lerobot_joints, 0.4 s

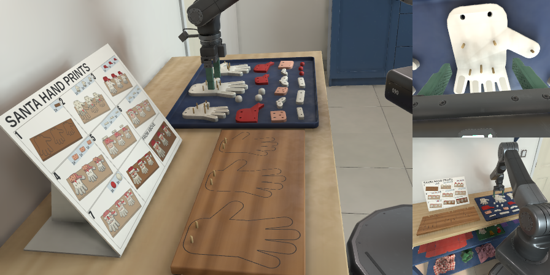R joints 33 67 52 0 61 -9, 586 -416 43, 0 0 -100, -41 -91 0, 98. Torso joints 455. Base. Camera 837 841 497, -14 -88 -46, -97 21 -10
{"j1.pos": 32.7, "j2.pos": 67.2, "j3.pos": 52.3, "j4.pos": -0.1, "j5.pos": 60.6, "j6.pos": -8.7, "grip.pos": 89, "t1.pos": 455.3, "forward.pos": 0.0, "left.pos": 0.0, "turn_left.pos": 0.0}

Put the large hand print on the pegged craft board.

{"j1.pos": 32.7, "j2.pos": 69.5, "j3.pos": 52.0, "j4.pos": -0.1, "j5.pos": 58.5, "j6.pos": -8.6, "grip.pos": 89, "t1.pos": 455.4, "forward.pos": 0.0, "left.pos": -0.3, "turn_left.pos": 0.0}
